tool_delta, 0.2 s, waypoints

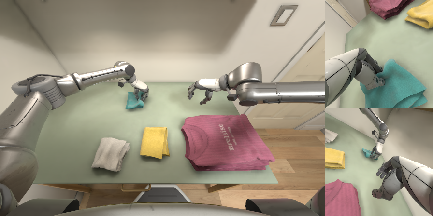R 173 411 414, -14 98 10, -81 -18 56, 45, tips 14 20 134, 24 82 135, 6 82 135, -11 83 132. L -144 544 553, -16 99 -1, -99 -16 -2, 13, tips 15 -27 135, 25 -56 136, 7 -57 137, -11 -53 132. Base. Head 0 49. Camera 1328, 0 75 66, 100 0 0

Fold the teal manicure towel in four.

R500500500500500500501t500500500i500500500m500500500r500500500 L500501503500500500487t503478495i498510497m499505496r500501500 B500500500 E499500
